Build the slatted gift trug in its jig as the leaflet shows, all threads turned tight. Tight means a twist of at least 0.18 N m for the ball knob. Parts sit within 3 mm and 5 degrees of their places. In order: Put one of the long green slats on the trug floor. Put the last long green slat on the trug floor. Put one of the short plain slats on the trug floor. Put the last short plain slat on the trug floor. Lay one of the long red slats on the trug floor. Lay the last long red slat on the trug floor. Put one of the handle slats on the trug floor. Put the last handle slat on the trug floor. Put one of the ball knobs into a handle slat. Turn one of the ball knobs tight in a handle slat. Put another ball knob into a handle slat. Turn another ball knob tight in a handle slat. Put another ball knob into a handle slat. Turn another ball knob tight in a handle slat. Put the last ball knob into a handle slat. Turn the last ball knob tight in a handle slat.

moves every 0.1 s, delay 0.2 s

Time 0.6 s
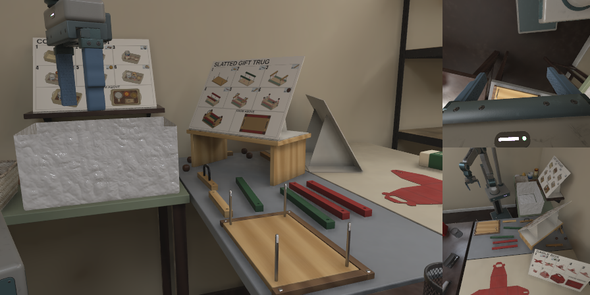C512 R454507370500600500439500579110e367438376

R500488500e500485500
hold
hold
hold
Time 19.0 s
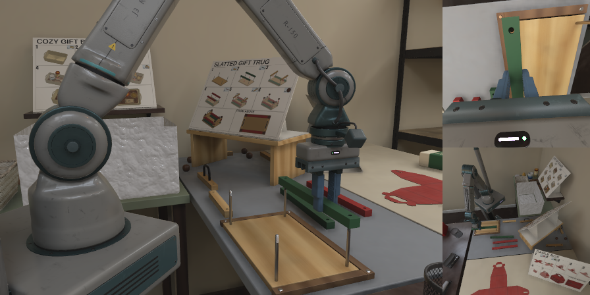C512 R552563411500600500404500470021e490443407

R499509500
R500509500499499502500
R501505500499500503500
R500501500499500503500
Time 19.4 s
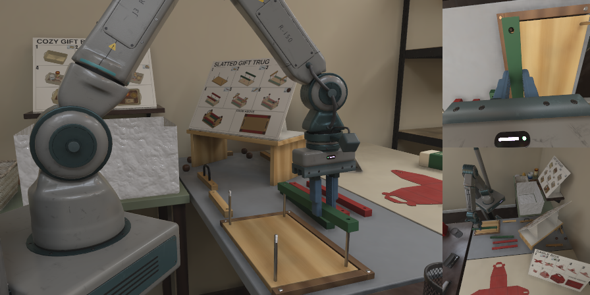C512 R551566411504600499405503470021e489443408

hold
hold
R500500500
R500502500
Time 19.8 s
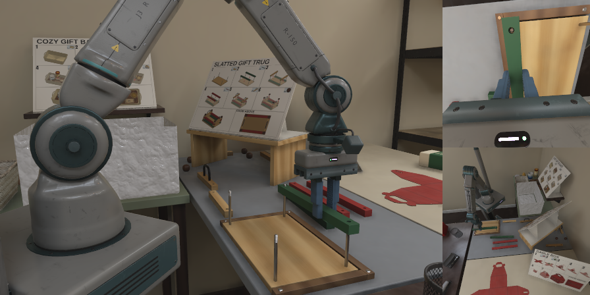C512 R552567411501600497405500470021e491445409

R501510500502500500500
R500518500503500501500
R500523500
R500523500
R500523500
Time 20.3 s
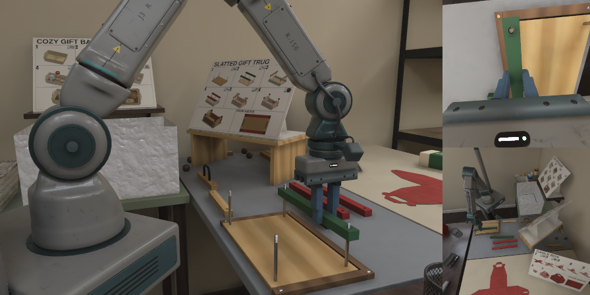C512 R552571411500600499405500470021e494446409

R500522500
R500517500
R500511500
R500505500
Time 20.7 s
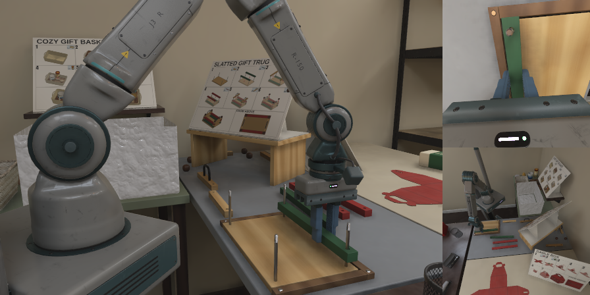C512 R552580411500600500405500470021e500451409

hold
hold
R500500500500500500519
hold
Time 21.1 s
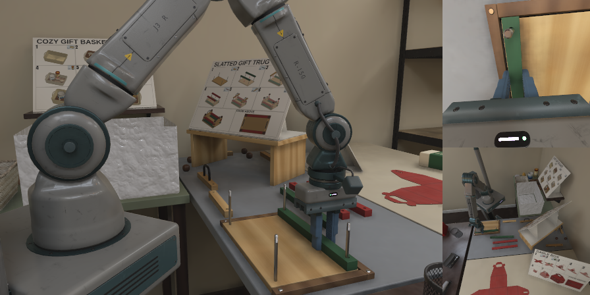C512 R552583411500600500405500470021e502453409

hold
hold
R500497500
R500485502
R501472506
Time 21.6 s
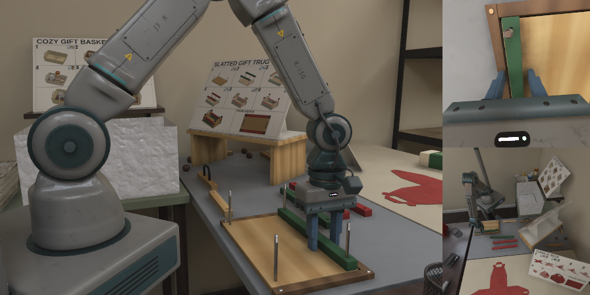C512 R552583411500600500405500470040e502453409

R503471522500501500500
R505479538500501500506
R506491550500502500500e493504527
R507499552500502500500
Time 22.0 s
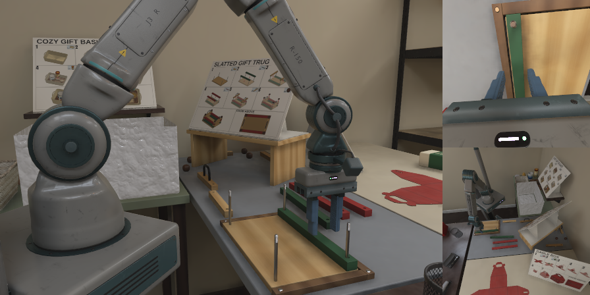C512 R552575414500600500404500471040e497449410

R506503553500502500500
R507504552500502500500
R507504551500502500500
R506504549500502500500
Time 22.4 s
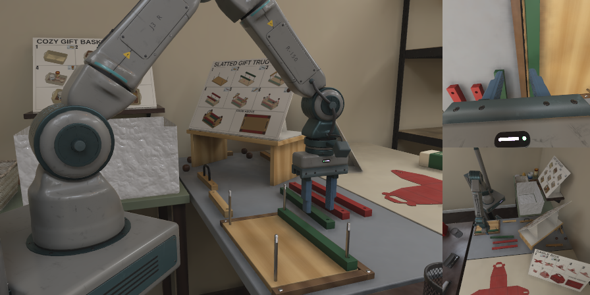C512 R555573435500600500404500473046e495452422

R505503542
R504502533
R502501518
R501501506
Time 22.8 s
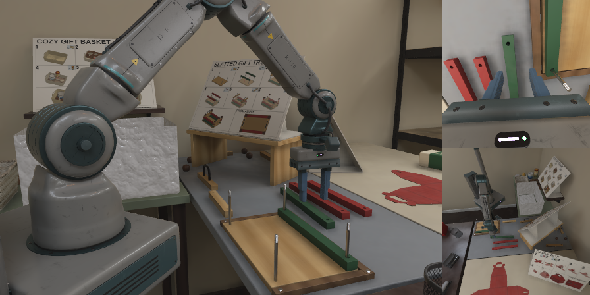C512 R558574455500600500403499476046e496458432

hold
hold
R501513500500501499500
R502526500
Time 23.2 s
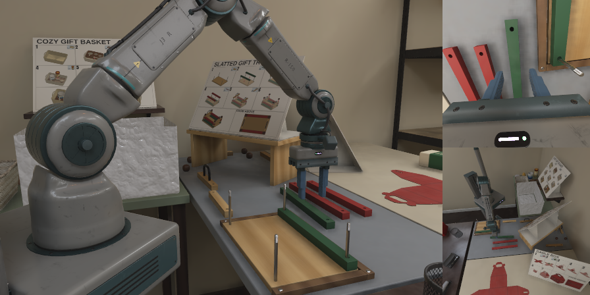C512 R558575460500600500403500476046e497460434

R502530499
R502523500e508513506
R500513499e504508505
Re501503502
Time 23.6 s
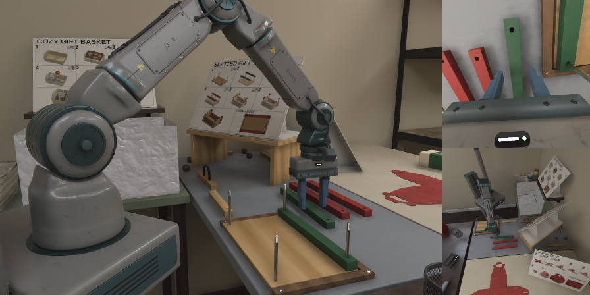C512 R559583460500600500403500477046e500464436

hold
R500499500500500500460
R500499500500500500460
R500500500500500500469
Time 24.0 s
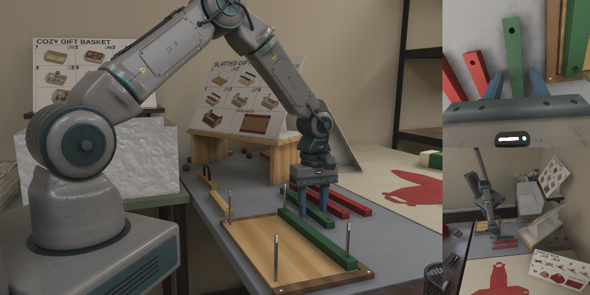C512 R559586459500600500403500477046e501466437

hold
hold
hold
R500482500
R500462500
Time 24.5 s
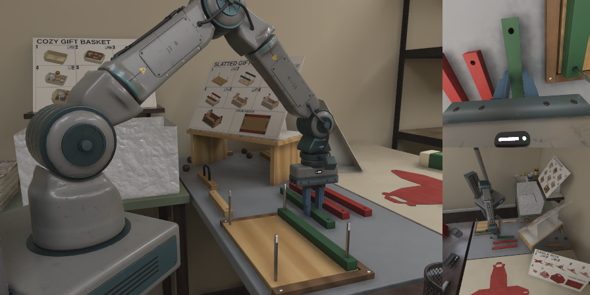C512 R559586459500600500403500477021e501466437

R498447499501499500500
R495445495
R488451483500499500500
R479461471
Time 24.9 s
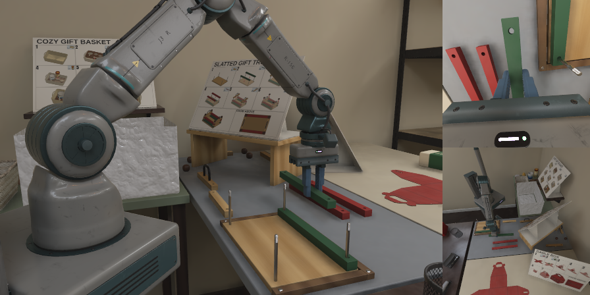C512 R559571459501600501403501476021e496459433

R471476461500499501500
R467489455500499501500e475474475
R465498452500498501500
R465500452
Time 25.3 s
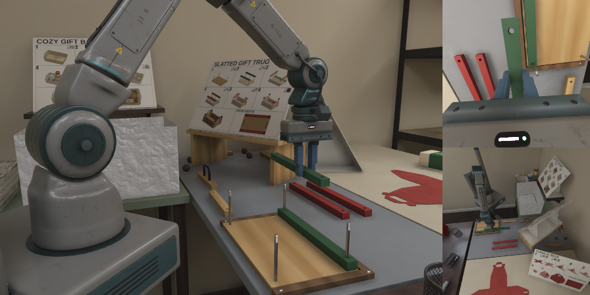C512 R549557446501600501403501475021e485446423

R465500452499499500500
R465500452499499500500
R465501452
R465501452500499501500
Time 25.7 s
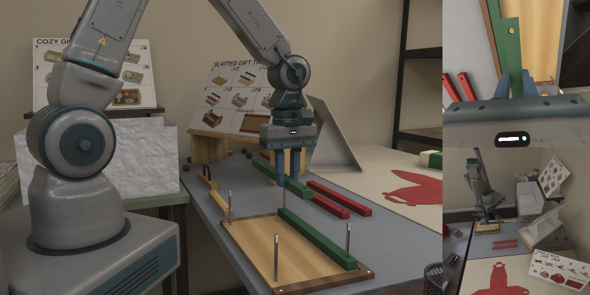C512 R535557427501600500404501473021e475437412

R465500453500499501500
R466500455
R471500461500499500500
R478500469
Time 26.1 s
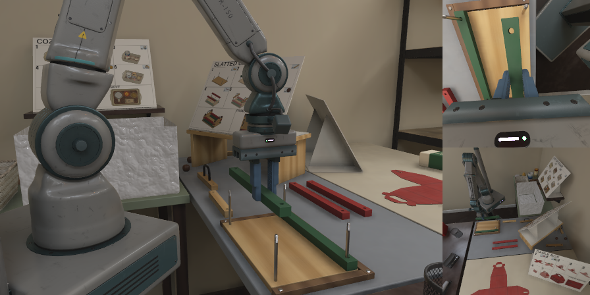C512 R520557407500600501404501471021e465432401

R487500482
hold
hold
hold
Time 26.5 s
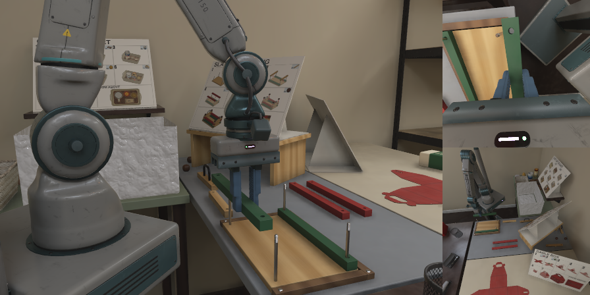C512 R512557396501600501404501470021e458429394

hold
R506502504
R512504507
R515505509
